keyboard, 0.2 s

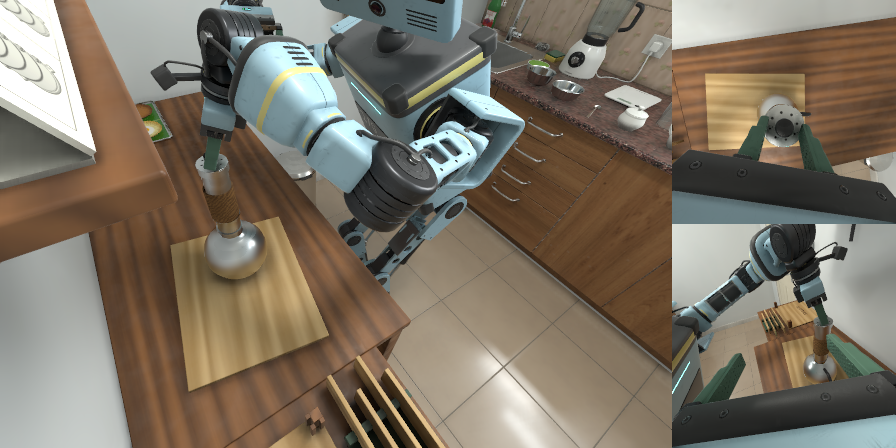R -158 277 723, 26 32 -91, -95 -7 -30, 110. L -211 369 490, -34 94 -6, -17 0 98, 42. Base. Camera 713, 4 75 67, 100 -5 0

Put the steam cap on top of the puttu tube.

L> d9 r17 w2
